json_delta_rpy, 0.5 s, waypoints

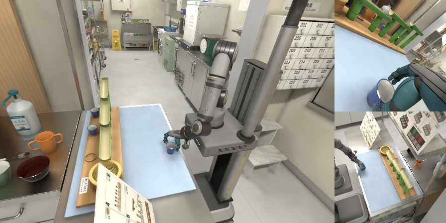R 318 109 53, 8 -11 -99, 58 -80 14, 60, tips 13 3 105, 18 76 106, 4 75 105. Base. Camera 534 706 651, -25 -81 -54, -97 25 6

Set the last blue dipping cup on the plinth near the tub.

{"arm": {"position": {"x": 0.3, "y": -0.3, "z": -8.3}, "rotation": {"roll": 0.1, "pitch": 0.0, "yaw": 0.0}, "grip": 0.56, "thumb": {"thumb_x": 0.1, "thumb_y": 7.2, "thumb_z": 0.0}, "index": {"index_x": 0.0, "index_y": -7.5, "index_z": 0.0}, "middle": {"middle_x": 0.0, "middle_y": -9.4, "middle_z": 0.0}}, "base": {"forward": 0.2, "left": 0.2, "turn_left": 0.0}}
